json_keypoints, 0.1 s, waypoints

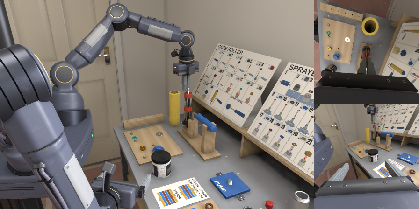R 349 -214 954, 25 93 -26, 97 -26 0, 110. L 574 294 1035, -1 1 -100, 88 48 0, 2. Base. Camera 441 -776 1424, 0 92 -40, 100 -1 -3
{"right": {"points": [318.7, -326.4, 984.9, 285.8, -197.6, 953.8, 411.3, -231.2, 953.6]}, "left": {"points": [574.7, 292.4, 1155.3, 583.9, 299.4, 1035.3, 564.1, 288.8, 1035.3]}, "base": [0.0, 0.0, 0.000]}

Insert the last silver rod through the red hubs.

{"right": {"points": [319.0, -327.0, 984.8, 286.0, -198.2, 953.8, 411.6, -231.8, 953.5]}, "left": {"points": [573.8, 293.8, 1148.4, 582.6, 298.8, 1028.4, 564.6, 289.1, 1028.4]}, "base": [0.2, 0.2, -0.001]}
